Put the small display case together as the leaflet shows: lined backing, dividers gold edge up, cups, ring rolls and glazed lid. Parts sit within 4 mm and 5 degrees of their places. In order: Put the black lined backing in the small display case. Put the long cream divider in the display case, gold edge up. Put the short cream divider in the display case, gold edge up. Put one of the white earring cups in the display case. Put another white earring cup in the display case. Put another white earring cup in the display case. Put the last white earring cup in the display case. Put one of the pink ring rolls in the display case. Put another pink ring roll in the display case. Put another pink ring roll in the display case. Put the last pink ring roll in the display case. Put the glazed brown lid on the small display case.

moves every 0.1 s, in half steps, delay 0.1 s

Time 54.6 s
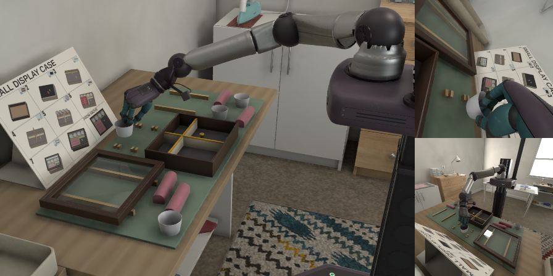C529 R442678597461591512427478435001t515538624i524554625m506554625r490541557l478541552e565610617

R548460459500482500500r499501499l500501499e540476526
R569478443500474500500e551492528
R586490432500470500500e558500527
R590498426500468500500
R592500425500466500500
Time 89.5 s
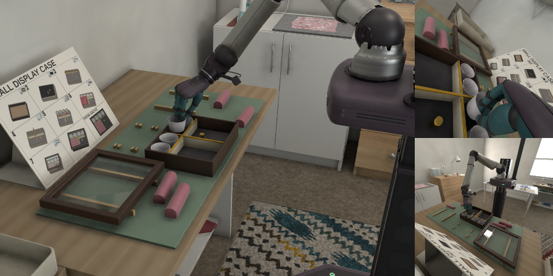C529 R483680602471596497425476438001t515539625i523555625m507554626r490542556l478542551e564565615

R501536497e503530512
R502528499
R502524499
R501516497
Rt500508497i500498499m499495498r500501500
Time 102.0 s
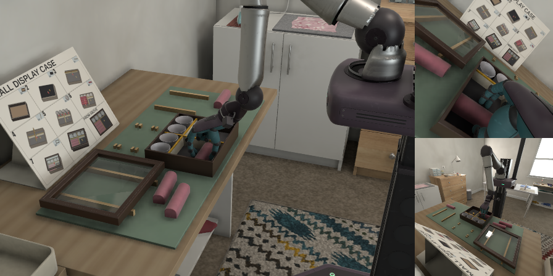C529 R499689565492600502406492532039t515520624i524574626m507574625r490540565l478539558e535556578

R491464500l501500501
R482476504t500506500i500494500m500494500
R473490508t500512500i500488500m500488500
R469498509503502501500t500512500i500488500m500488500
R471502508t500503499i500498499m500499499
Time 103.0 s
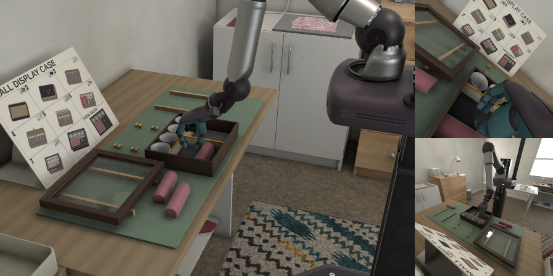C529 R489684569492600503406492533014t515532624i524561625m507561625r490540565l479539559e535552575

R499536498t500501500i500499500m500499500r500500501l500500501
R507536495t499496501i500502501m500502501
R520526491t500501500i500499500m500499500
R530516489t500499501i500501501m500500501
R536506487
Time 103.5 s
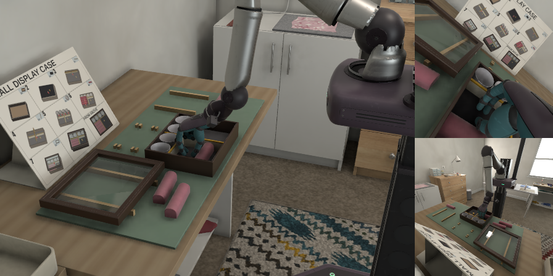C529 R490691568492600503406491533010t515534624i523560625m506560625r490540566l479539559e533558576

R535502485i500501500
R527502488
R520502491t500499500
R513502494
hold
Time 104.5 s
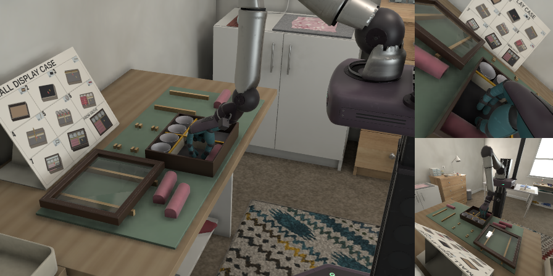C529 R496688566492600503406492533012t515533624i524560625m506560626r490540566l479539559e535555577

R498436486501500502500t500494500i500506500m500506499
R493444459503498507500t500484500i500516500m500517499
R488460433504498514500m500516500
R482480405506496519500
R478494390507496521500
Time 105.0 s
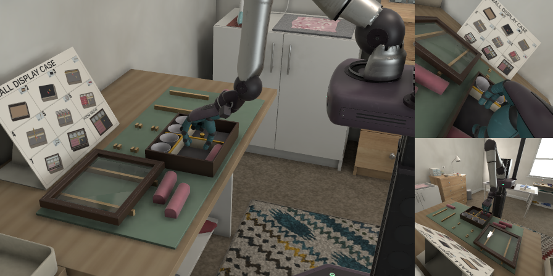C529 R494677556485599505406484532043t515518624i524576625m506576625r490540566l479539559e536547568

R476502381508496523500
R475502378508496523500e463538420
R476502380508496523500
R477504379508494523500
R477504379507494525500
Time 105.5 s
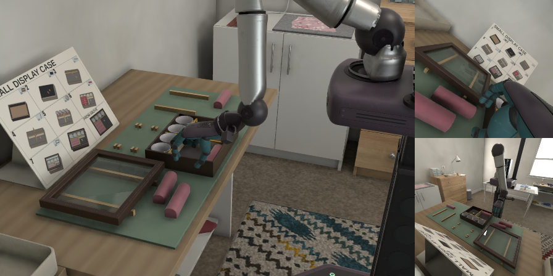C529 R487677531468594510410467527045t514517624i524576625m506577625r490540566l479539559e527556550

R480508384506494524500
R485516411504496520500
R490524443505498515500
R497520473
R500512489
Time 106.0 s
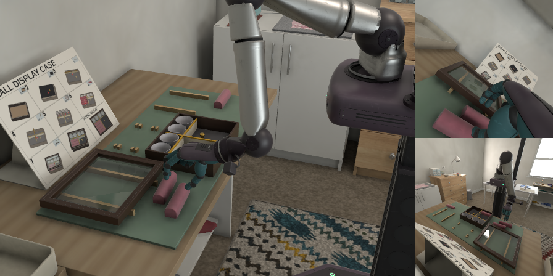C529 R483680513456589512414454523045t515517624i524576625m506577625r490540566l479539559e523567535

R500504496
hold
hold
R501520497
R500536500
R500550500
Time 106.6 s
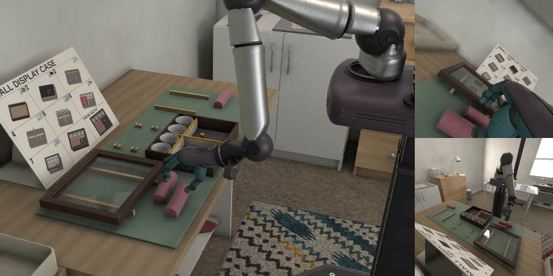C529 R483682513455589512414453523045t515517624i524576625m506577625r490540566l479539559e522570534

R500550500
R501544497
R501534497
hold
hold
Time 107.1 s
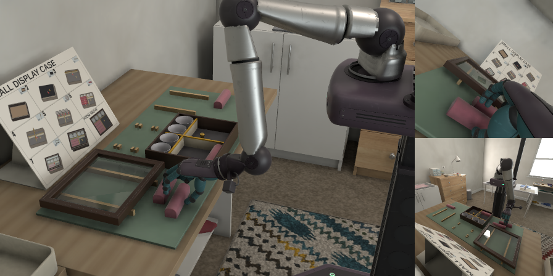C529 R483691513455589512415453523044t514517624i524576625m506577625r490540566l479539559e521578533

hold
Rt501505500i500495500m500495500
R500504500
Ri500495500m500495500
Rt500504500i500495500m500495500
Ri500495500m500495500
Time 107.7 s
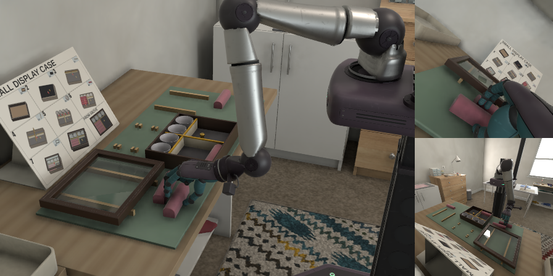C529 R483691513455589512414454523034t515522624i524571625m506571625r490540566l479539559e521578533

Rt500503500i500495500m500495500
Rt500503500i500495500m500494500
Rt500501500i500499500m500499500
Rt500506499i500498499m500497498r500500499l500500499
Rt501510498i499496499m500496498r500500497l501500497
Rt501511498i499495499m500495498
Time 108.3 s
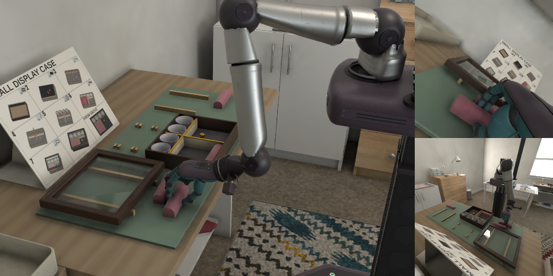C529 R483691513455589512415453523028t515524624i524567625m506567625r490540565l478539559e521578533

Rt501511497i499494498m500494498r500500497
R501502497i499493498m499493498r500500497l501501497
Rt501511498
Rr500500497
Ri500494499m500494498r500500497l500500498
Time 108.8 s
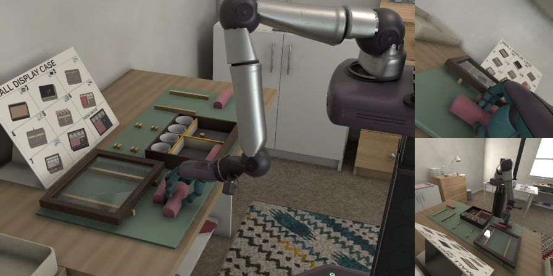C529 R483691513455589512414453523026t515525624i523566625m506566625r490540561l479540554e521578533

R501490497
R502470499t501509498i500495499m500495498r500501498l500500498
R502448499t500507498i499496499m500496499l500501499
R500436500e513432520
R500434511501500502500r499501501l500501501
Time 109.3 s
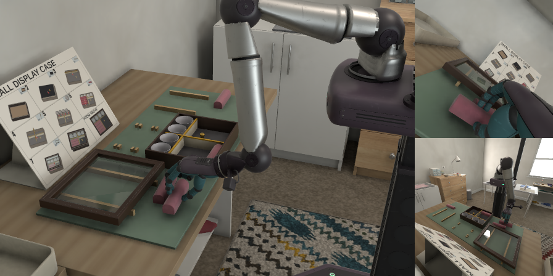C529 R483685513455589512414453523026t515525624i524566625m506566625r490541558l479540552e522571534

R503442531499500503500
R507458560497502503500
R508476593495504504500
R510490613494504507500
R512498626494504507500
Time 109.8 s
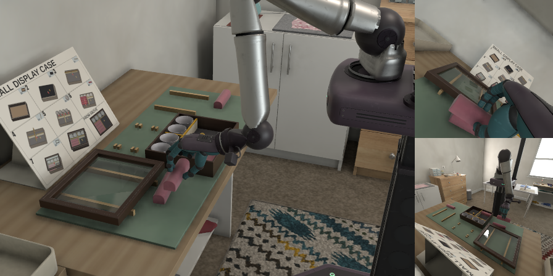C529 R484675525453588511416452525027t515525624i523566625m506566626r490542559l478541553e524562545

R512500628492504508500
R512500628494504507500
R512502628494506507500
R512500626494506507500e523492586
R512502613494506507500
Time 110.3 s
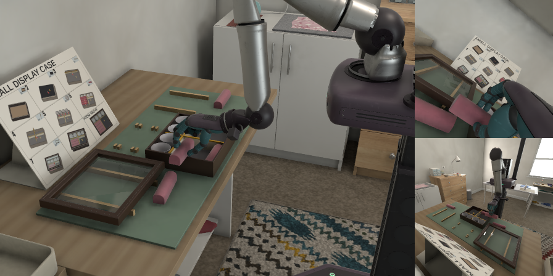C529 R486674553449586509419449530027t515525624i523566625m506566626r490542559l478541553e527561562

R511502589
R508502558497502503500
R503500527
hold
hold
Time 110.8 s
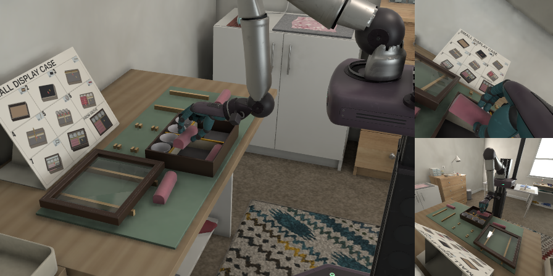C529 R488674569447584507422447533027t515525624i523566625m506566626r490542559l478541553e530561571

hold
R501512497501500497500
R503524497499500494500
R505528498499500494500
R504524498500500496500
R505516502
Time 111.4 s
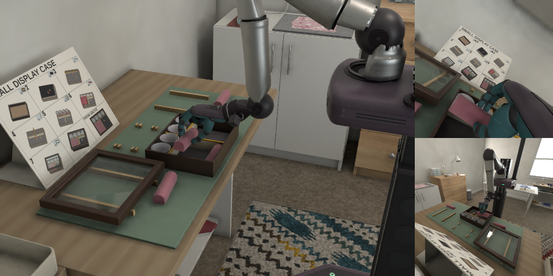C529 R488677569449586507420450533027t515525624i523566625m506566626r490542559l478541553e529563571

R503512503501500497500
R503512503503500497500
R502514499505500498500
R500520496505500498500
R499524494508500499500
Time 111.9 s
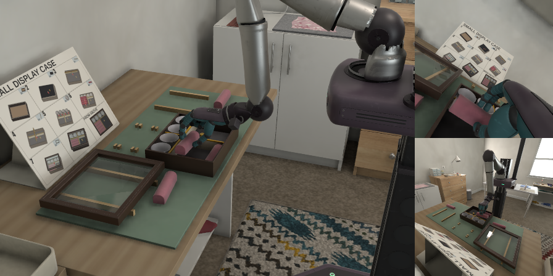C529 R489680570451587508419451532027t515525624i523566625m506566626r490542559l478541553e528566571

R499528494508500499500
R499528494510502498500
R499524494507502497500
R499522494507500497500
R500520496507500497500
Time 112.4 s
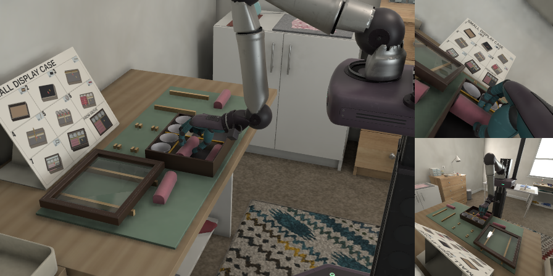C529 R488686569453587514418451530027t515525624i523566625m506566626r490542559l478541553e525571568

R500520496t501506499i500498499m500497499l500500501
R500514496504500500500t500502500i500499500m500499500l500500501
Rt500499500i500501500m500501500l500500499
Rt500497500i500503500m500503500l500500499
Rt500495500i500505500m500505500
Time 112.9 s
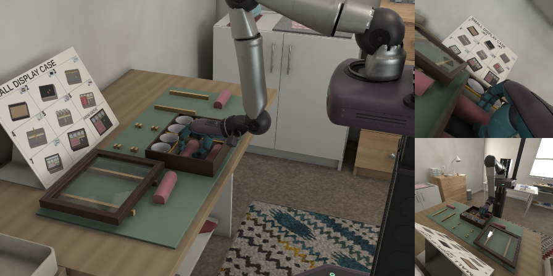C529 R488689569453587517418450528029t515524624i523567625m506567626r490542559l478541553e524573567

Rt500488500i500512500m500513500r500499503l501499502
Rt500492500i500510500m500511500r500498503l501498503
Rt500493500r501498504l500499502
Rt500494500m500502499r500499503l500500502
Rt500493500r500500502l500500502
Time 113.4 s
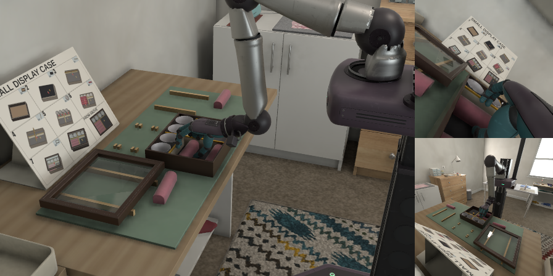C529 R488689569453587517418450528047t515518624i523579625m506580625r490540563l478540556e524573567

Rr500500502
R502502499502500504500t500493501r500500502l500500502
R502500499504500509500t500492501
R502498499504500514500r500501501l501500502
R499498498504500514500
R494500501503500512500t499494500
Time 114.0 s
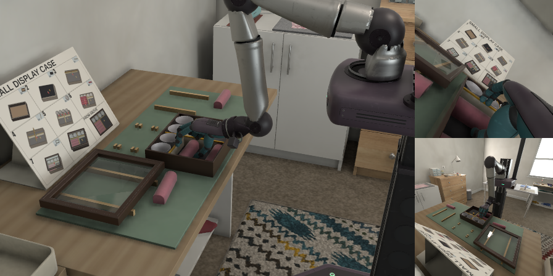C529 R488687569448583518421445527051t515514625i523579625m506580625r490540566l479539559e524576566

R486502504504500509500
R481504506
R475504509t500498500
R477504508
R483506505t500499500
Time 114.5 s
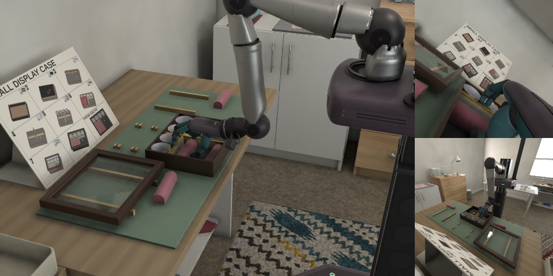C529 R484687570445581519423442526053t515511624i523579625m506580625r490540566l479539559e524577566

R490506502t500500501
hold
R497504499t500500501
Rt499500500
Rt500500499
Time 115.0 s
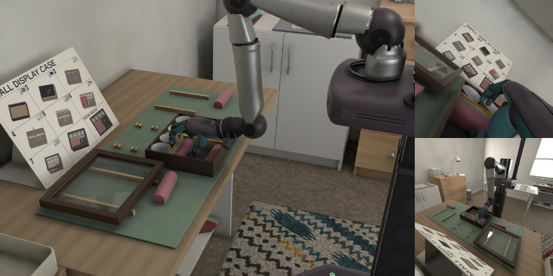C529 R483687571445581519423442526051t515513625i523579625m506580625r490540566l479539559e524577567

hold
hold
R501486497
R501462497
R499442492500500500500t500501500
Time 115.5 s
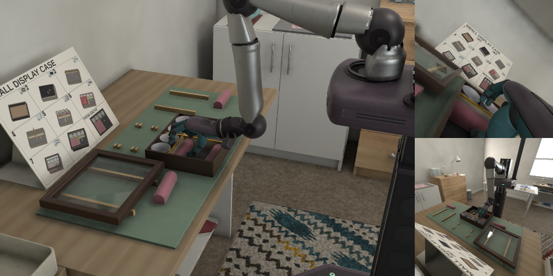C529 R483685571445581520423441526051t515513624i523579625m506580625r490540566l479539559e524575566

R496436482t500504500i500497500m500497500
R493448453498498496500t500505500i500496500m500496500
R486464423498494495500t500505500m500496500
R480482395499492492500m500499500
R477492383498492490500t500501500m500499500
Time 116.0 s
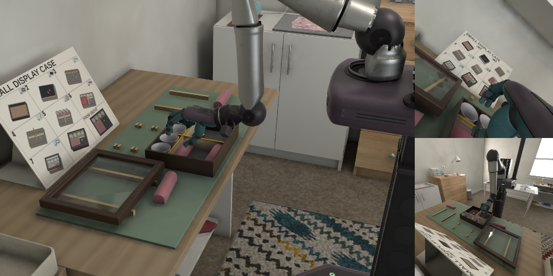C529 R480674560447583517421444525042t515518624i523575625m506576625r490540566l479539559e526563560

R477498377498492490500t500502500i500498500m500499500
R477500377498492490500t500500501i500499500
R478506381498492490500t500503500i500498500m500499500
R480512389498492490500t500499500i500501500
R486524419497494493500
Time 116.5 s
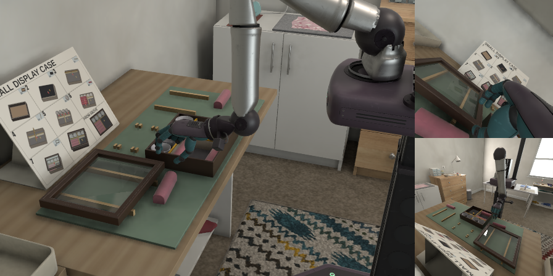C529 R475675534452587513416451521039t515520624i523574625m506575625r490540566l479539559e525561547

R493536453498494495500i500501500
R498534481
R499522494499498498500
hold
hold
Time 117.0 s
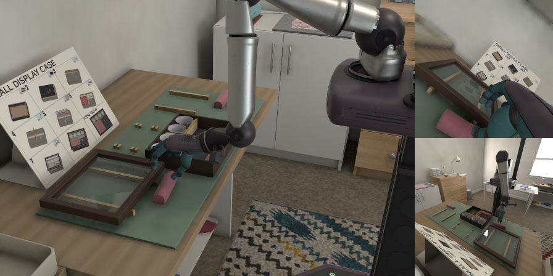C529 R474680528455588510414453520041t515518624i523575625m506575625r490540566l479539559e523565544

hold
R498514486t500498500i500502500m500502500
R496528476
R495546474
R498552486
R500548496
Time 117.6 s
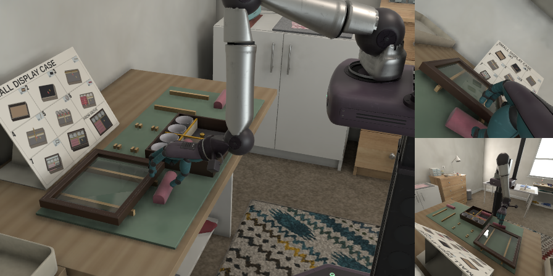C529 R473687525455589510414454520045t515517624i523577625m506576625r490540566l479539559e522571541

R501536497
R501522497
hold
hold
Rt500505500i500495500m500496500
hold
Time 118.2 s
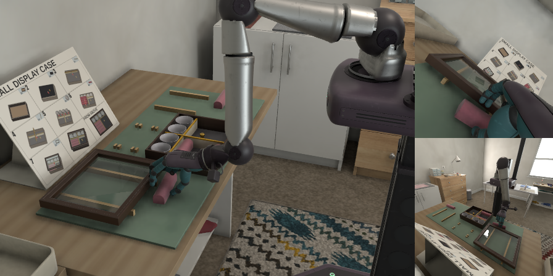C529 R473691524455589510414453520044t515518624i523577625m506576625r490540566l479539559e521576541

Ri500495500m500496500
Rt500504500i500495500m500496500
Ri500495500m500496500
Rt500503500i500495500m500496500
Rt500503500i500495500m500496500
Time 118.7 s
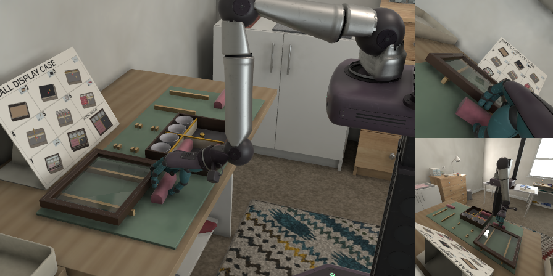C529 R473691524455588510414453520031t515524624i523569625m506570625r490540566l479539559e521576541

Rt500499500i501500500m500496500
Rm500496500
Rt500502500i500497499m499500500
Rt500507499i499495499m500498499r500500499l500500499
Rt501512498i499493499m500496499r500500497l500500497
Rt501512497m500495498
Ri499492498m500495498r500500497
Rt500507499i499494499m500496499r500500497l501501498
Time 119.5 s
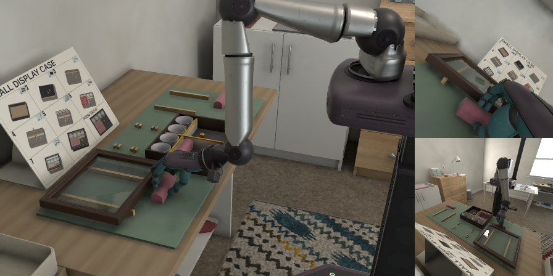C529 R473691524454588510414453520026t515526624i524567626m506567625r490540563l479540557e521576541

Rt500506499m500497499l500501498
Rr500500497l500500498
hold
R502500499r500501499l500500499
R501482497
R501460497
R499438498e516432512
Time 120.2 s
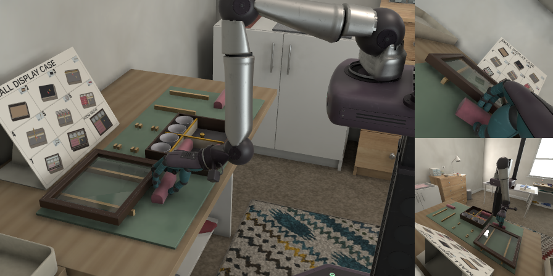C529 R473689524455588510414453520026t514525624i524566626m506566625r490541560l478540554e521573541

R501432502e520430520
R508436518501502502500e521432523
R519448538499504503500
R532466569495506504500
R541482593492506508500
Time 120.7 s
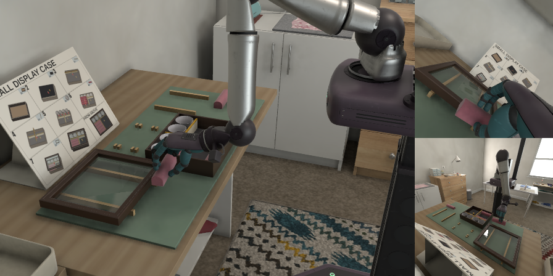C529 R475676529454588511414453521026t514525624i524566626m506566625r490541560l478540554e525561547

R546494611492508508500
R551498615492508508500
R551500615492510508500
R548500610492508508500
R540500592492508508500
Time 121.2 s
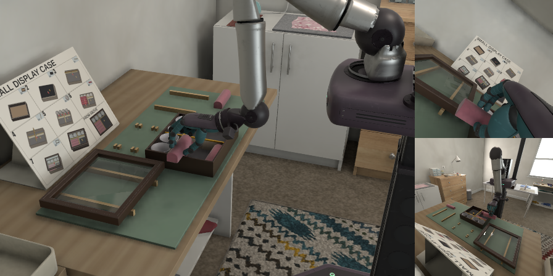C529 R485674553449586508419449529026t514525624i524566626m506566625r490541560l478540554e527560562

R532500567
R519502538497504503500
hold
hold
hold
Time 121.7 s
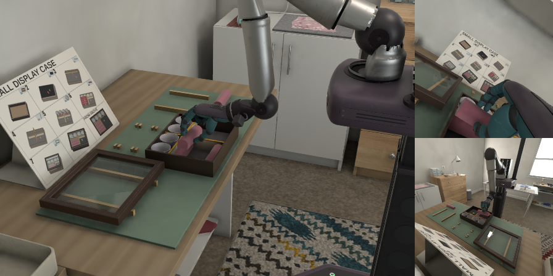C529 R490674565447584507422448534026t514525624i524566626m506566625r490541560l478540554e529561568

R503512497499498498500
R505524496498496495500
R505528498497496493500t502507499m500498500
R504524500498496495500
R503516503
